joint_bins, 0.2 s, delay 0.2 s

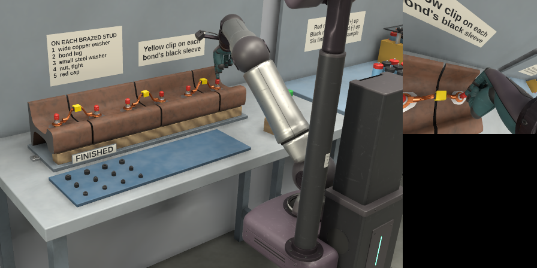R joints -12 41 -52 63 33 52 -3, 685 -185 941, 0 0 -100, 87 -50 0, 0, tips 21 44 81, 17 48 124, 6 44 74, -10 40 66, -22 39 60. Torso joints 472. Base. Camera -712 1003 1539, 71 -57 -41, -61 -79 4

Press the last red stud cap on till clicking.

127 129 129 133 129 123 127 0 128 128 128 128 127 128 128 128 128 128 128 128 128 128 128 128 128 128 128
